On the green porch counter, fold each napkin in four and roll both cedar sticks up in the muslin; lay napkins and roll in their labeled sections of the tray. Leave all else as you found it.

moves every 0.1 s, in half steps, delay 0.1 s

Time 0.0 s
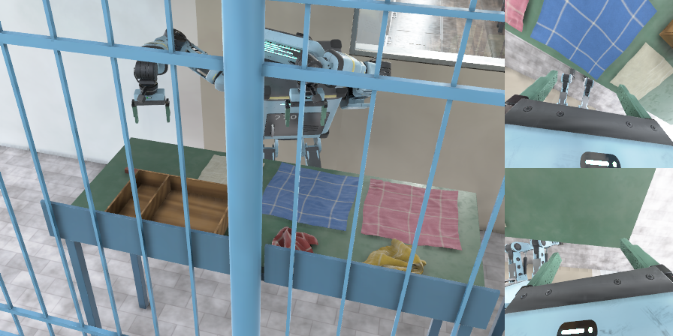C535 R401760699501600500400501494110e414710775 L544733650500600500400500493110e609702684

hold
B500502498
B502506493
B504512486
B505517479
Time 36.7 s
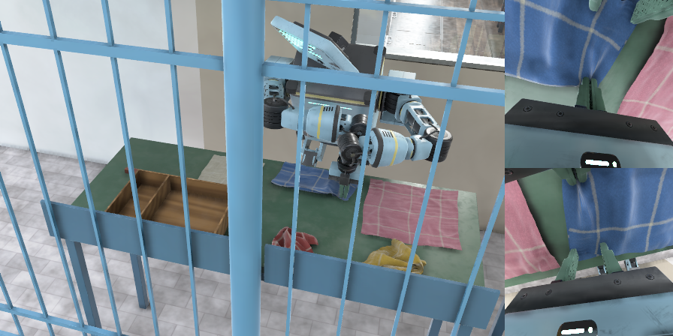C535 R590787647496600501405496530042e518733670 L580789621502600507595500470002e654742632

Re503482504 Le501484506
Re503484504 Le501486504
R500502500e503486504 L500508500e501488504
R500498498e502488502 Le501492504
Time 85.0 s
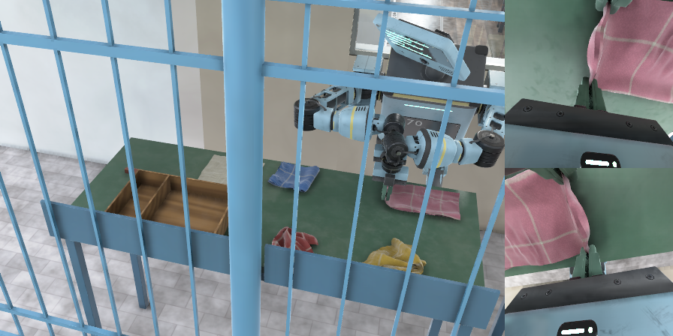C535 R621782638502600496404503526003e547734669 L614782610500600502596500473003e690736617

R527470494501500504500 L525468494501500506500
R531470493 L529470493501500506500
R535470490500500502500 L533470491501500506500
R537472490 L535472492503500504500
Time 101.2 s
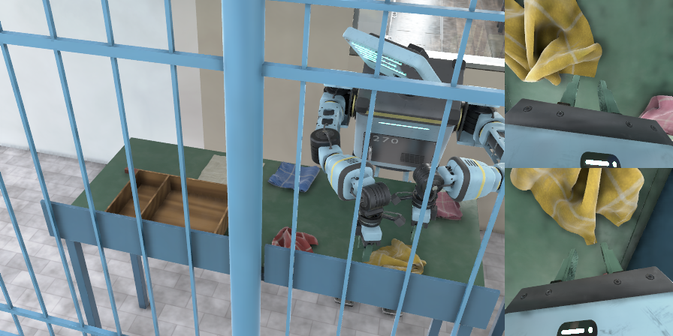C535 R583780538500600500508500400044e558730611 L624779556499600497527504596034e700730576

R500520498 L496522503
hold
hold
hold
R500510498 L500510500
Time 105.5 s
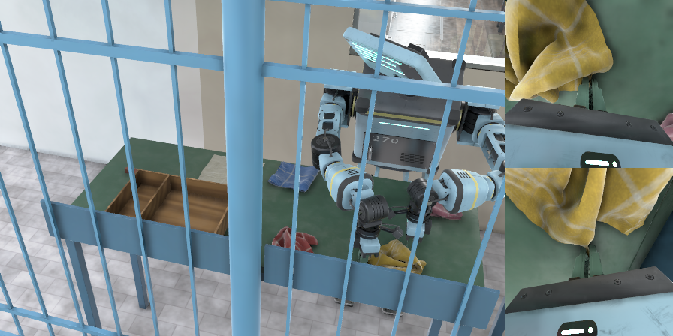C535 R583790538499600500508500400005e559736611 L622789553499600497527503596003e697736576

hold
R500486502500504498500 L502484502
R499466506500506498500 L502466502502500500500
R498452510500508500500 L503454504502498500495
R498450514500508500500 L505454505504498499500
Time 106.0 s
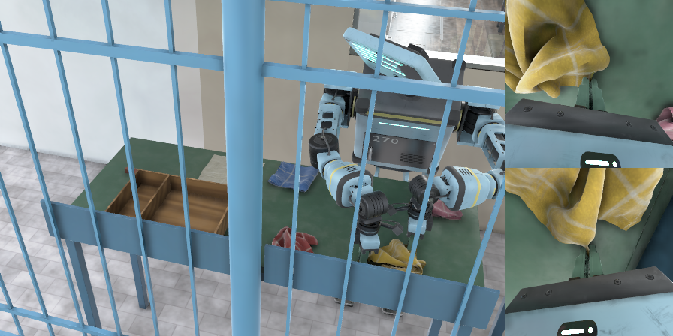C535 R583785539500600500506500400005e557735611 L623785553499600498527503596002e697734576

R501450516500506500500 L507452505
R499450516498506500500 L507452503
R497450521494508501500 L509452503496500501500
R496450525490508502500 L511450504490500502500e516468501
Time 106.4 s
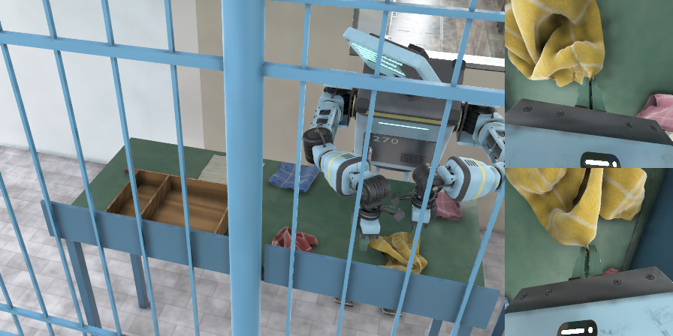C535 R583774542500600498500498400005e552731613 L624774554499600498526502597002e698729576

R496446529488508502500e452474520 L513448504488500502500e523464503
R497444531488508502500 L515444504486500504500
R496446537488508502500 L519444503486500504500
R494444539486508502500 L519444505486500504500
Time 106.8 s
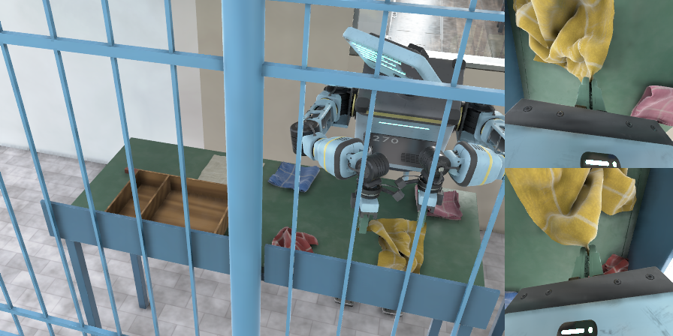C535 R582763549498599489494489401005e542726617 L627763555497599489526512596002e702723576

R494442541484510502500 L517440507486500504500
R495438543486510502500 L515438508486500504500
R497436543486508502500 L512438510486500502500
R498436539486508502500e475462524 L508436511486500502500
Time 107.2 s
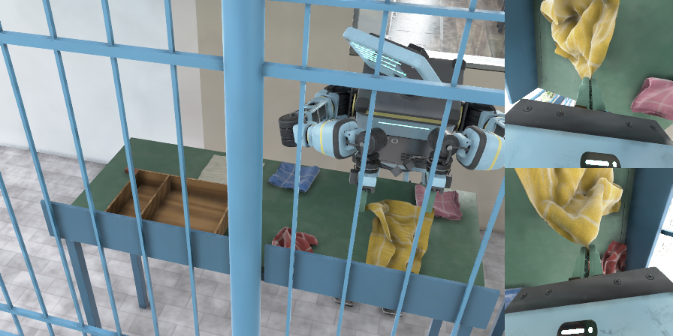C535 R580750558495597478488478403005e533721622 L631750557494598479525522594002e707717577

R500436538488506502500e478446528 L506436513486500504500e510458511
R500436538490506502500e482446527 L504436515488500504500
R502436536490506502500e486450526 L504436515488500504500
R501440534490504502500e487446530 L504440515488500504500e506458515
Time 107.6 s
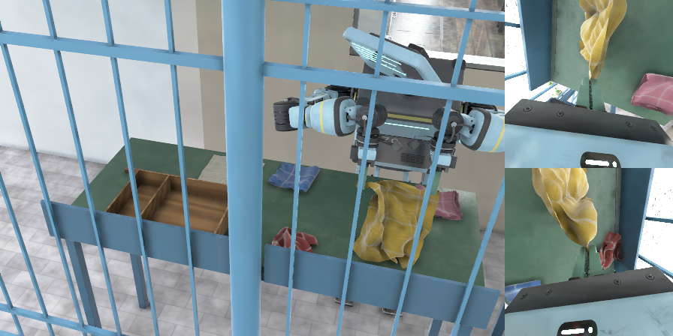C535 R580736567492595469483468407004e528711628 L632736560492595469525532592002e709708580

R499440533490504500500e489450530 L504440515490500502500e509448521
R501440532490504500500 L504442515490500502500e507454519
R503444530490504502500 L504444515490500504500e504466515
R502446528490504502500 L504448515490500504500
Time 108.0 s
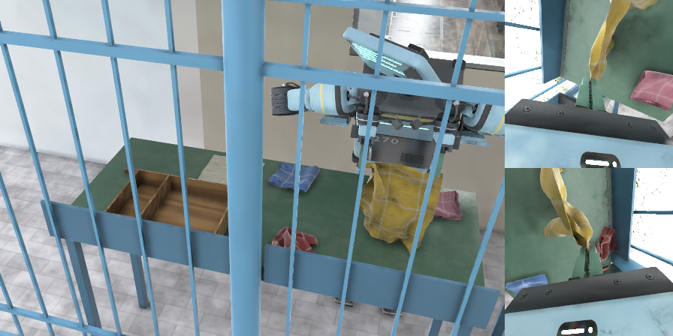C535 R580723574490592462480461410004e525701634 L633723563490592462524540589002e711699583

R502450526492504501500 L504450515492500501500
R502452524492504501500 L504452515492500501500
R502454524492504501500 L504454514492500503500
R503456522492504501500 L504456514492500503500
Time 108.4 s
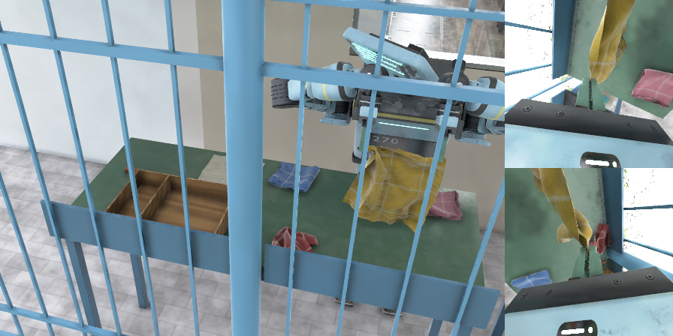C535 R581712579488589456478455414004e525696637 L634712567488589456523545586002e711693586

R503456522492504501500 L504456514492500501500
R503460520494502499500 L502460514492500501500
R502476512 L501476508
hold
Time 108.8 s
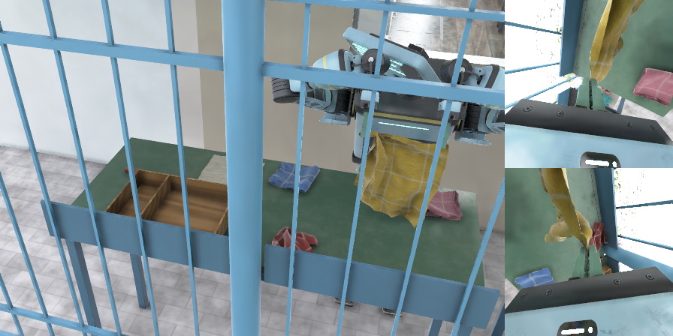C535 R581703584487587452476450416004e526691639 L634703570487586451523551583002e711689589

hold
hold
hold
hold
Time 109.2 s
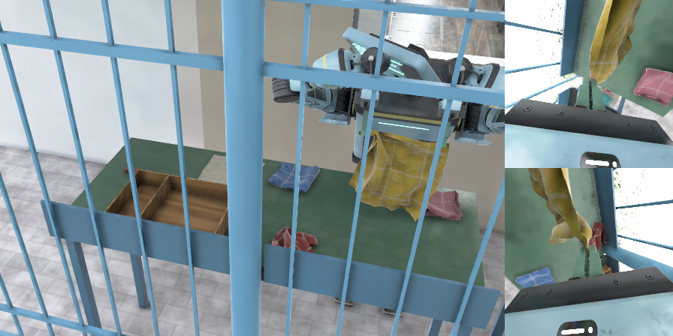C535 R581703584487587452476451416004e526691639 L634703570487586451523550583002e711688589

L500500500
R500500500
hold
hold
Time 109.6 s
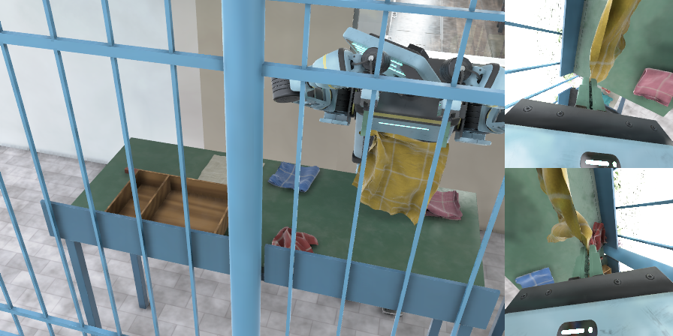C535 R581703584487587452476451416004e526691639 L634703570487586451523550583002e711688589

hold
B496498500
B487493500
R499498504498500500500 B475486500
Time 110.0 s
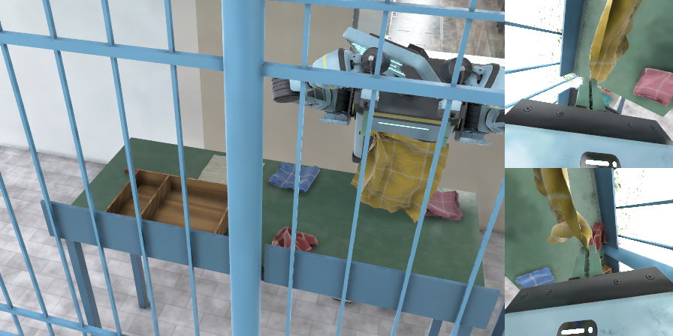C535 R581704584487587453476451416004e526691640 L634704570487587452523550583002e711688589

B463479500
B454474499
B449471499
B447470499
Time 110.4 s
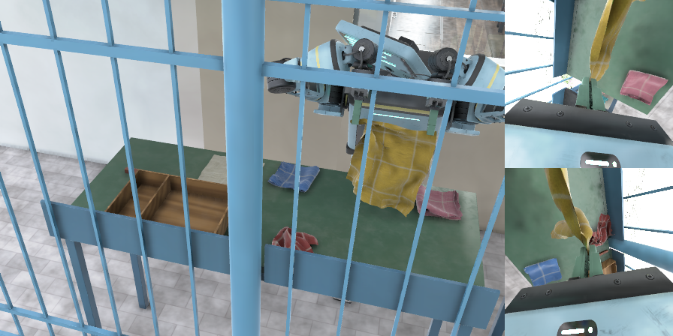C535 R576703604487587452476450417004e522691656 L629703589487586451523550583002e707689605

B450471500
B455474500
B463479500
B473485500
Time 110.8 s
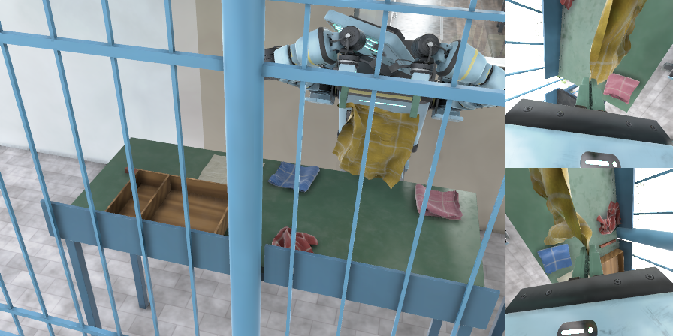C535 R570703628487586451476450417004e515691681 L623703614487586451523551583002e700688629

B486492500
hold
hold
hold
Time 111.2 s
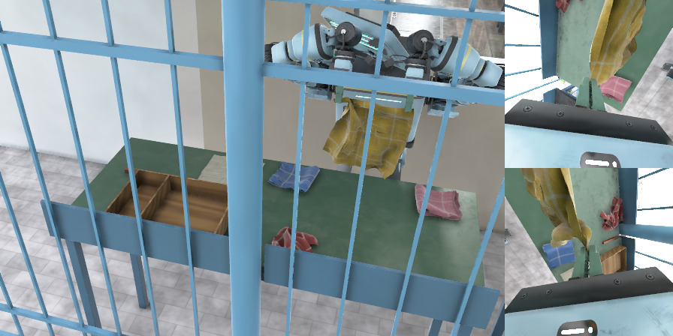C535 R568703633487587452476450417004e513691689 L622703619487586451523551583002e698688638

hold
hold
hold
hold
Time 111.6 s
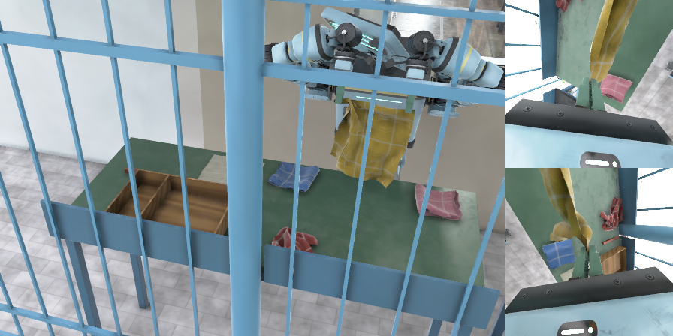C535 R569703633487587452476450417004e513691689 L622703619487586451523550583002e698688637

hold
hold
hold
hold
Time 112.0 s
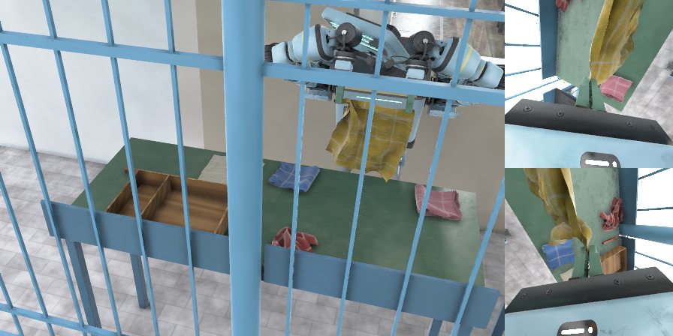C535 R569703633487587452476450417004e513691689 L622703619487586451523550583002e698688638

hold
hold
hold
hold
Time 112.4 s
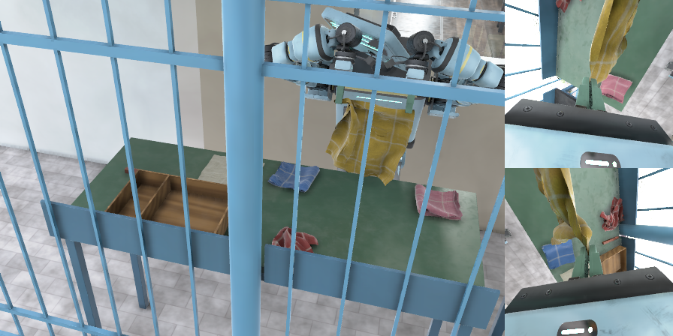C535 R569703633487587452476450417004e513691689 L622703619487586451523550583002e698688638

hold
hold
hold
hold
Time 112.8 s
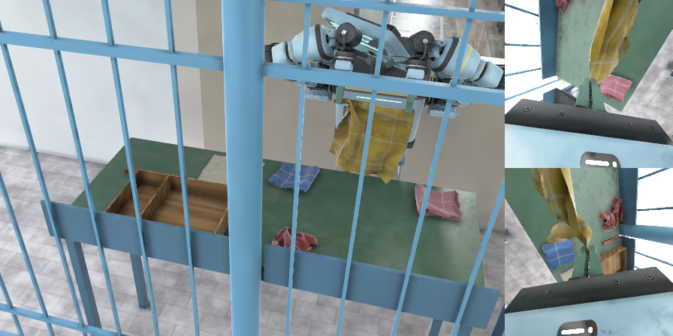C535 R569703633487587452476450417004e513691689 L622703619487586451523550583002e698688638

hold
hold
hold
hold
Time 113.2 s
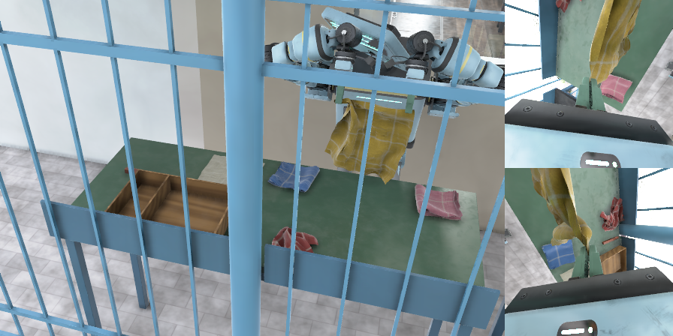C535 R569703633487587452476450417004e513691689 L622703619487586451523550583002e698688638

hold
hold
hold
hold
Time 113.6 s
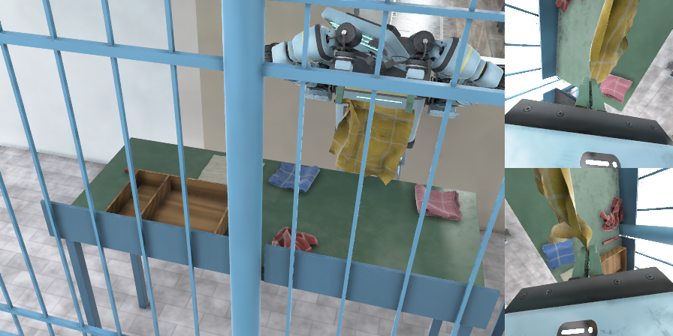C535 R569703633487587452476450417004e513691689 L622703619487586451523550583002e698688638

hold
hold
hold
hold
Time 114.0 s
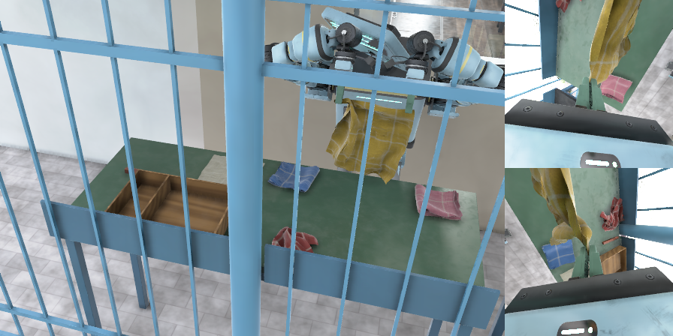C535 R569703633487587452476450417004e513691689 L622703619487586451523550583002e698688638

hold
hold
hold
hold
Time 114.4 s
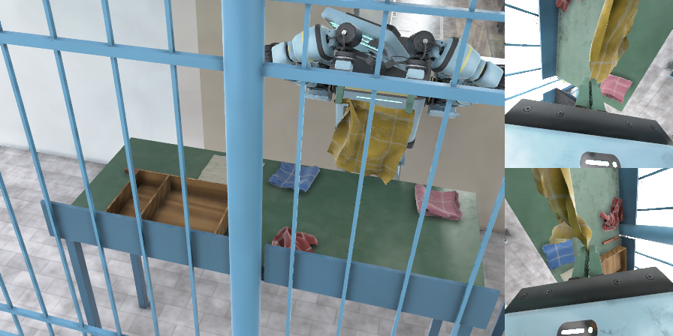C535 R569703633487587452476450417004e513691689 L622703619487586451523550583002e698688638

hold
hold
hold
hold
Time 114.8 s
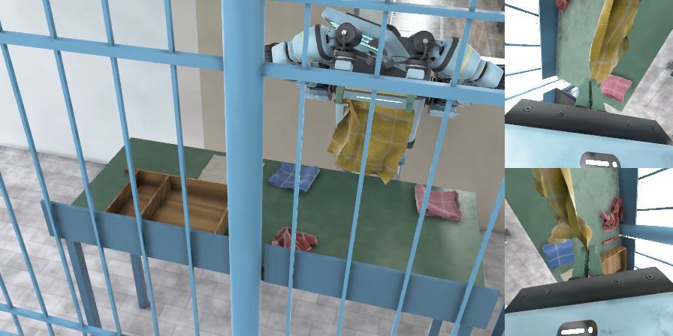C535 R569703633487587452476450417004e513691689 L622703619487586451523550583002e698688638

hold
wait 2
R504510512501496492500 L508508511504502501500
R508518525501492482500 L516518522509502503500
R509522531503490477500 L518522527511502504500
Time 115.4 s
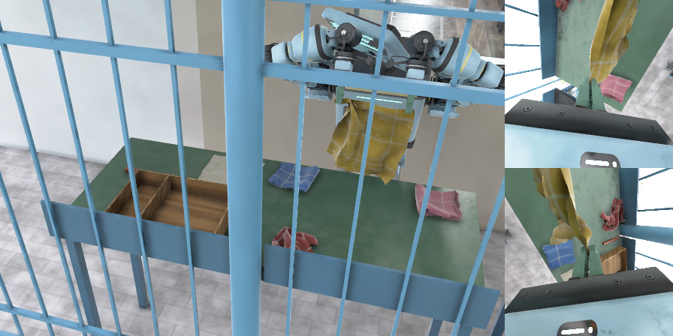C535 R569704634490587452476451416004e512692689 L622704620486587452523549584002e699689637

R511520531503488477500 L517520528511502504500
R513520532503488477500 L519518529510504502500
R513520534503488477500 L519518531510504502500
R514516536504488475500 L519518533511502504500
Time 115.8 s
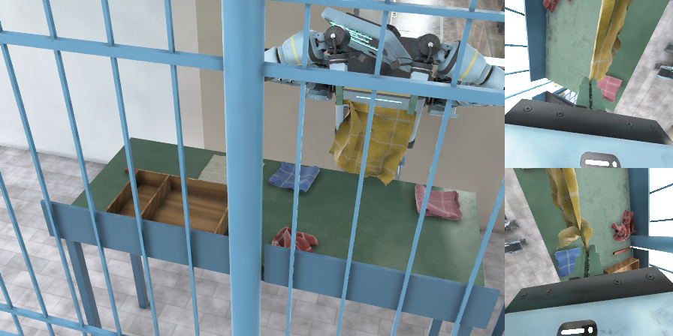C535 R571708641508588453475456414004e505699692 L626708626482590460524544587002e704692637

R516514538504490477500 L522516535512502502500
R517512544505492483500 L523512541512502500500
R518510550508496489500e486504516 L524510547512502498500e521500507
R523508557513498492500e494492513 L527508556514500498500e522494511
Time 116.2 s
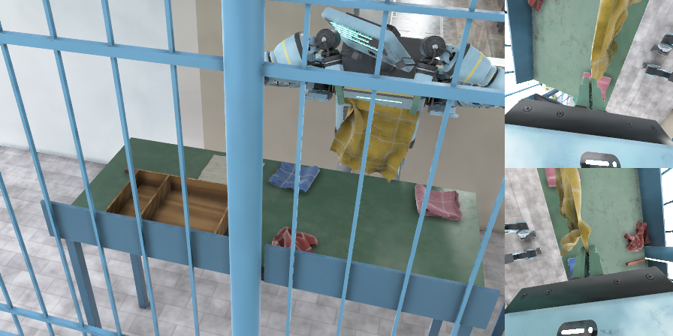C535 R575712649525587457475463411004e499705696 L630712634480592467524537590002e709695637

R528508562514500496500 L530506564514500498500
R530506564514500496500 L531506566514500496500
R530506564514500496500 L530508562515500496500
R527508555515500496500 L524508553515500496500
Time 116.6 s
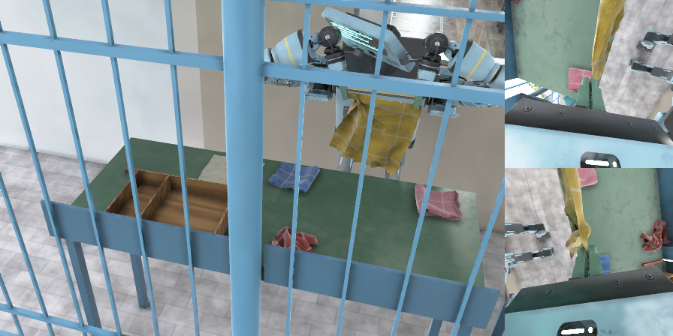C535 R580714662529589465474472407004e499703698 L636713647481595476525528593002e713694639

R522512539515498496500 L521510541514500496500
R516518522510498496500 L516518522510500496500
R509528507506500499500 L509530507506500497500
R506544499 L506546499e516518498
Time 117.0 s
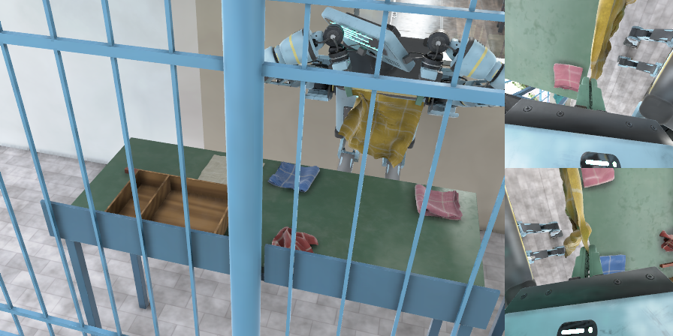C535 R585716671532591474474482405004e500702697 L641716656484598485526519595002e716695640

R506560497 L506560497
R504572497e486532502 L506570499
R504580499e486536502 L506578499
R504582499e486540500 L504580499
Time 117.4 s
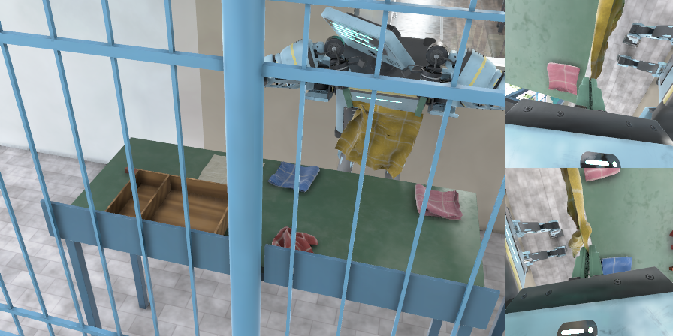C535 R586728671532591475474483405004e498708696 L642728656484598486526518595002e719700638

R502580500 L504580499
R499572496 L501574496
R499566492 L499566492
R496566485 L496564485
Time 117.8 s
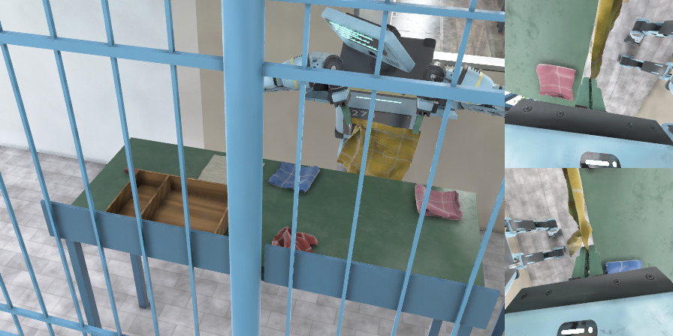C535 R587745671532591475474483405004e496716696 L643745655484598486526518595002e722709636

R492564475 L492564477
R489562467 L491562467e509536494
R488556461 L490556461
R488550459 L487550457
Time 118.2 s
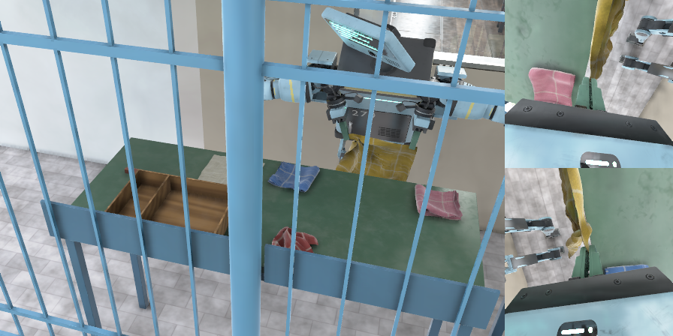C535 R585759666532591475474483405004e494726696 L641759650485598486526517595002e722718634

R487544457e495524505 L487544457
R486536460500500502500 L490536459
R486528462501500504500 L490528461
R488524461501500504500 L490524461
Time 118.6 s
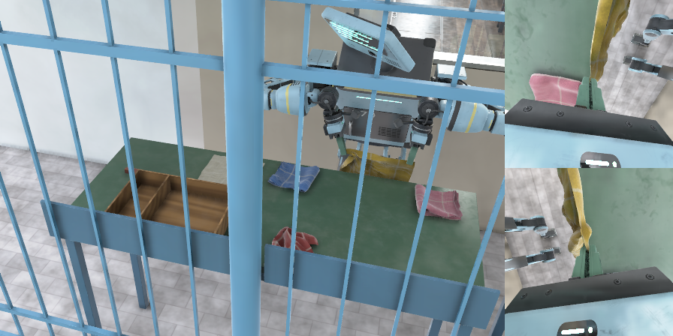C535 R583769657532592475474483405004e494732696 L639769641485598486526517595002e722724634

R487522457501502504500 L488522459500500498500
R487522457501502506500 L487522457
R487520457501500506500 L487520457
R487516457501500506500 L489518455
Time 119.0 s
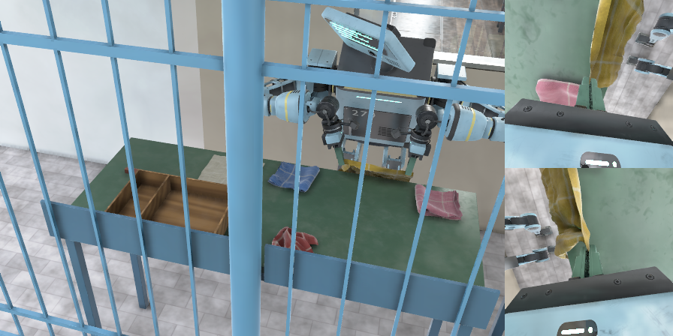C535 R580774648528593476474483405004e495735694 L636774632486598486526517595002e721728632

R487514457501502504500 L489514457500500498500
R487512455501502504500 L487512457
R487512455501502504500 L487512455498500498500
R487508455501500504500e514494484 L487510455e487498494
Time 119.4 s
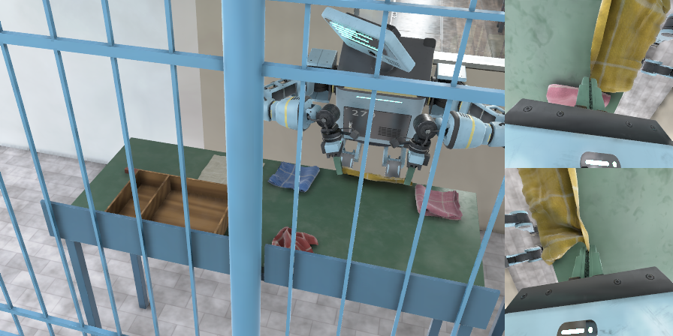C535 R578777638525594476474483405004e498736691 L634777623486598487526517595002e718730631

R487506455501500506500 L487506455
R487504454 L487502454500500498500
R490504459501502504500 L487504457
R492502475 L492502475
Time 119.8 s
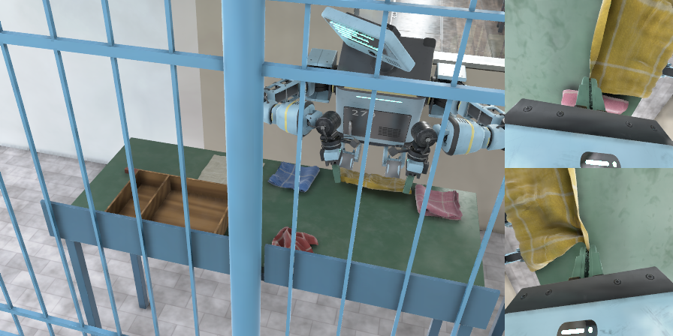C535 R575779628522595477474483405004e501735687 L631779613487598486527517595002e714730630

R496500490 L499500492498498500500
hold
L500500500
hold
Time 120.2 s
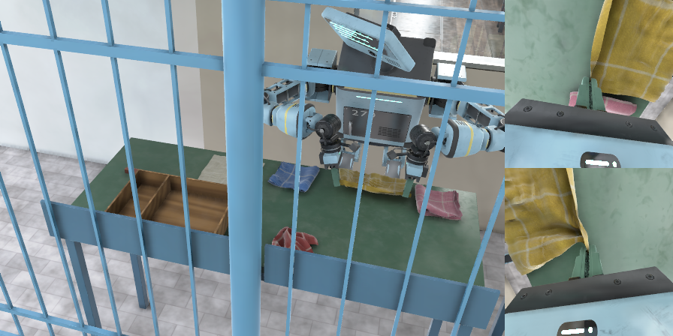C535 R574779625521595477474483405004e502735685 L630779610488598485526517595002e713730629

R500500500
hold
hold
hold
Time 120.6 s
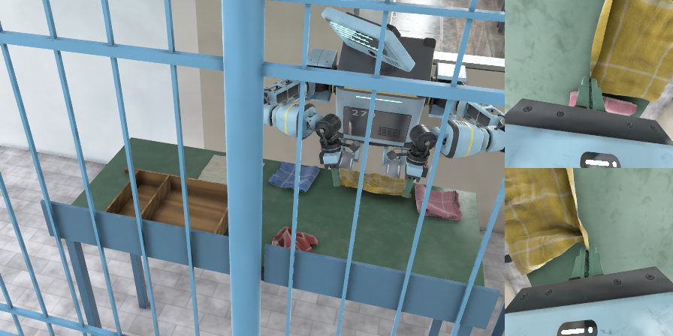C535 R574779625521595477474483405004e502735685 L630779609488598485526517595002e713730629

hold
hold
hold
hold
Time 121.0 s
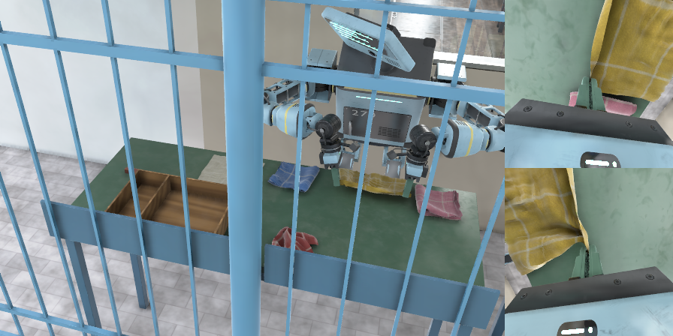C535 R574779625521595477474483405004e502735685 L630779610488598485526517595002e713730629

R496502486 L496502486
R492504475500500502500 L492504475
R489508467 L491506467
R488508465502500502500 L490508465
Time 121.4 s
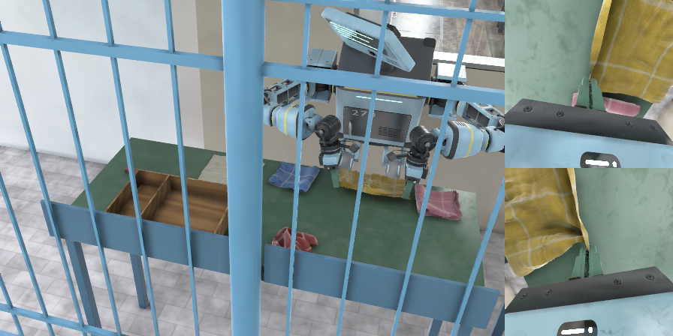C535 R573779622520595477474483405004e503736684 L629779607488598485526517595002e711731629

R488508463503500504500 L490508461502500498500
R488506459 L488508459
R487508455500502502500 L487510457
R485510454500502502500 L487510454e475498494
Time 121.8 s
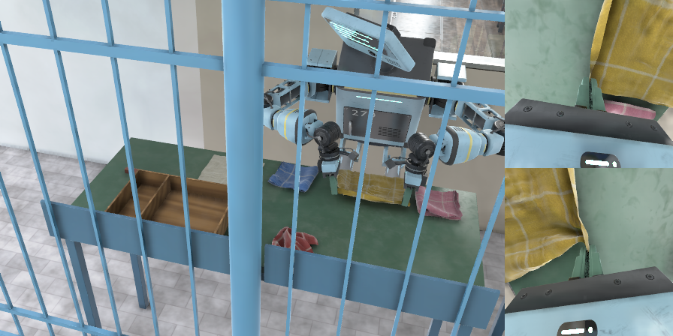C535 R571781614518596479474484405004e507736681 L627781599489598487526516595002e707732627

R485510454501500504500 L486510452500500498500
R482510452503500504500e525492478 L486508452
R482510452 L488512451502500498500
R485508454504502501500 L489510453
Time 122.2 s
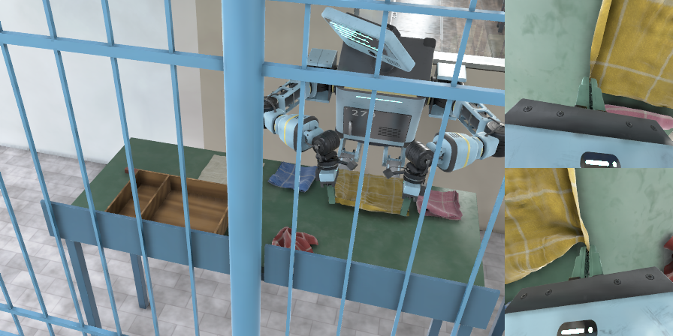C535 R567783604516597480474485405004e512736677 L624783588490599487526515595002e701732626

R485508458505502503500 L487508457504500497500
R486508460 L488508459
R486510464502500502500 L488510461502500500500
R488508465504500501500 L490508465502498500500
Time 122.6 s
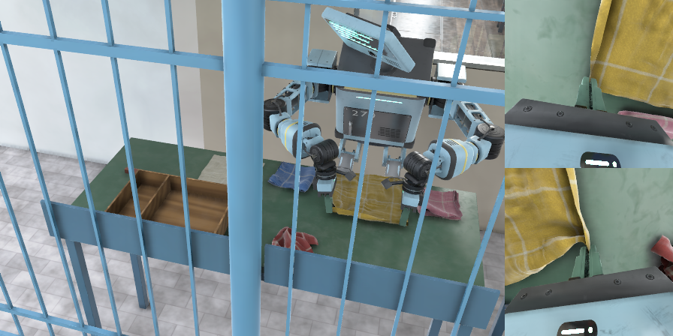C535 R564785595515597483473487404004e519736672 L622785579491599490527512596002e692733625

R491508469 L493508467502498498500
R489506471502500502500 L493508471502500498500
R491504483 L495504483
R497500494
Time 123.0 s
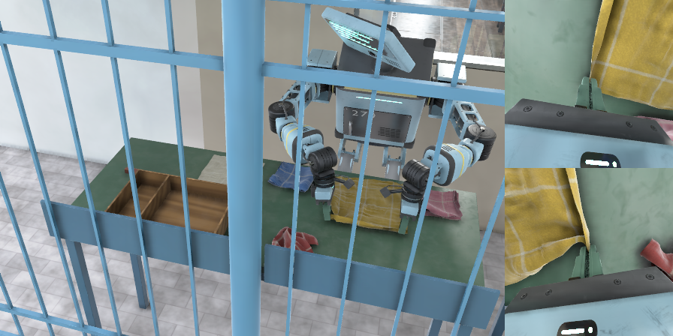C535 R562787588514598485474490404004e526736667 L620787572492599491526510596002e684734624

L500500500
hold
hold
hold
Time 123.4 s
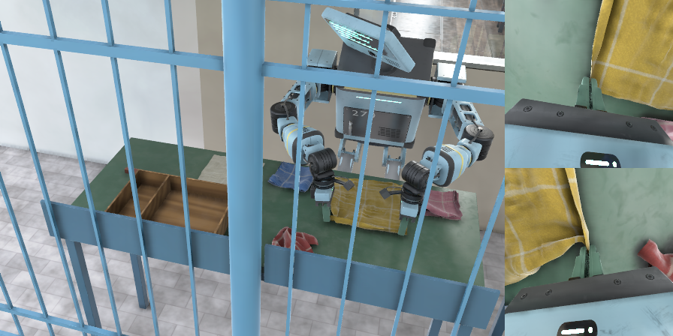C535 R562787587514598485474490404004e527736667 L619787571492599491526511596002e683734624

hold
R500500498 L502500498
hold
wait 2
R500504500
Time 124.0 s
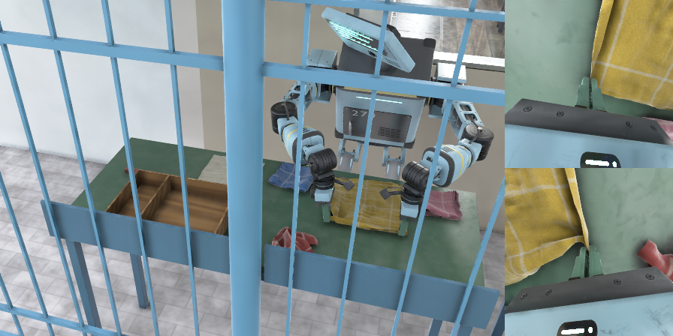C535 R562787587514598485474489404004e527736667 L620787571492599491526511596002e683734624

R502506498500500500505
R502506498
R500502500500500500520
R500496500
